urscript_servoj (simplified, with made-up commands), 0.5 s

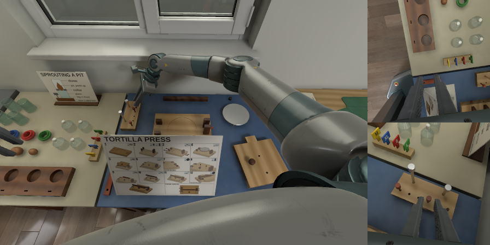R joints 70 12 -88 63 -81 53 132, 701 93 107, 0 57 -82, 100 -1 0, 23. L joints 95 78 -83 134 99 -98 132, 404 390 348, 0 0 -100, 96 -26 0, 23. Torso joints 767. Base. Head -14 57. Camera 123 -15 739, 52 -13 -84, -25 -97 0
right: servoj([1.2168, 0.2082, -1.5353, 1.0961, -1.4192, 0.9257, 2.2997])
right: rq_move(210)
left: servoj([1.6661, 1.3541, -1.4522, 2.3443, 1.7326, -1.7077, 2.3062])
left: rq_move(210)
set_torso([0.767])
set_base([0.000, 0.000, 0.0000])
set_head([-0.2476, 0.9960])

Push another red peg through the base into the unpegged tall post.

right: servoj([1.1905, 0.1705, -1.5320, 1.0367, -1.4166, 0.9091, 2.2641])
set_base([0.000, 0.000, 0.0002])
